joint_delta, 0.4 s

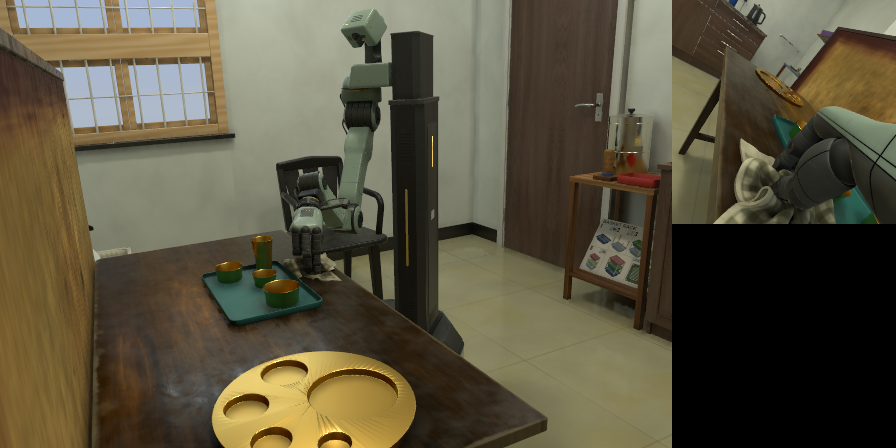R joints -94 30 97 12 -73 -11, -37 707 745, -10 31 -95, -29 90 32, 0, tips 19 45 149, 30 60 150, 8 61 149, -14 52 68. Torso joints 364. Base. Camera -608 1824 1185, 40 -88 -25, -92 -40 -5

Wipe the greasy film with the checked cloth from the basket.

R570435614554431460500t505538482i496481492m498484491r500500500 B500500500
